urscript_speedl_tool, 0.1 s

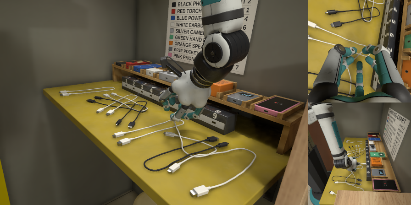R 76 225 583, -27 76 59, 96 20 18, 33, tips 0 -25 147, 23 -8 146, 15 20 147, -14 19 147, -23 -7 147. Base. Camera 300, 2 34 94, 100 -5 0

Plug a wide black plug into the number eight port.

speedl(in_tool([-0.028, -0.006, -0.022, 0.45, -0.14, -0.56]), a=5)
rq_move(202)
set_thumb([0.000, 0.000, 0.000])
set_index([0.000, 0.000, 0.000])
set_middle([0.000, 0.000, 0.000])
set_ring([0.000, 0.000, 0.000])
set_little([0.000, 0.000, 0.000])
set_base([0.000, 0.000, 0.00])
